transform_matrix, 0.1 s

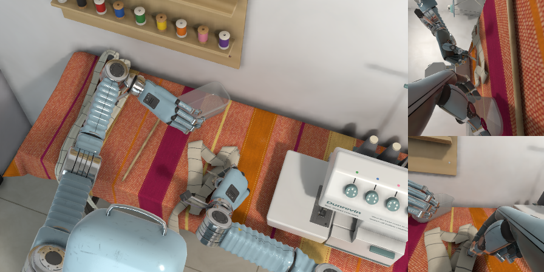R 544 -47 48, 19 49 -85, 93 -36 0, 0, tips 18 78 127, 18 93 125, 7 71 69, -10 65 57, -22 63 51. L 710 114 45, 65 -38 -66, 51 86 2, 75, tips 17 -38 128, 25 -127 127, 7 -131 128, -11 -142 123, -27 -127 106. Camera -30 -194 1330, 47 16 -87, 34 -94 1
right matrix: 0.305 0.933 0.191 0.544 0.791 -0.360 0.494 -0.047 0.530 0.001 -0.848 0.048; gripper: 0.000; thumb: 0.018 0.078 0.127; index: 0.018 0.093 0.125; middle: 0.007 0.071 0.069; ring: -0.010 0.065 0.057; little: -0.022 0.063 0.051
left matrix: -0.556 0.513 0.654 0.710 0.349 0.858 -0.376 0.114 -0.754 0.020 -0.656 0.045; gripper: 0.075; thumb: 0.017 -0.038 0.128; index: 0.025 -0.127 0.127; middle: 0.007 -0.131 0.128; ring: -0.011 -0.142 0.123; little: -0.027 -0.127 0.106

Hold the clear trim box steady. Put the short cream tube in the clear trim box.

right matrix: 0.305 0.933 0.190 0.551 0.792 -0.359 0.494 -0.048 0.529 0.000 -0.849 0.082; thumb: 0.017 0.087 0.124; index: 0.019 0.086 0.124; middle: 0.008 0.070 0.066; ring: -0.011 0.066 0.056; little: -0.021 0.063 0.050
left matrix: -0.556 0.513 0.654 0.710 0.350 0.858 -0.375 0.114 -0.754 0.020 -0.657 0.044; gripper: 0.060; thumb: 0.016 -0.041 0.128; index: 0.025 -0.124 0.127; middle: 0.007 -0.127 0.127
